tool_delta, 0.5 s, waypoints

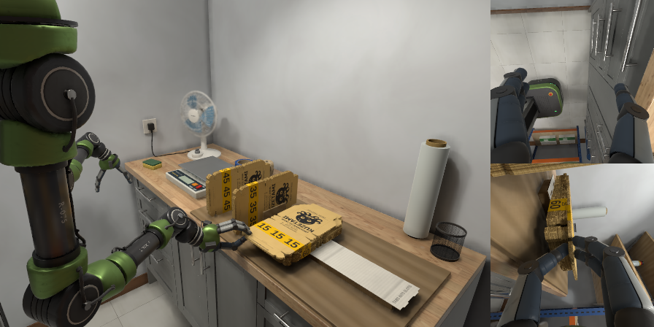R 3 548 815, 97 0 24, 0 -100 0, 2, tips 0 -11 145, 12 8 146, -12 8 146. L -629 611 1317, 1 100 3, 85 -2 52, 126, tips 0 75 145, 12 -74 147, -12 -74 147. Base. Camera 1538, 0 36 93, 100 0 0

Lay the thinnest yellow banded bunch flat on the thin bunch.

R500500500500500500507t500497499i500504500m500504500 L500500500 B500500500
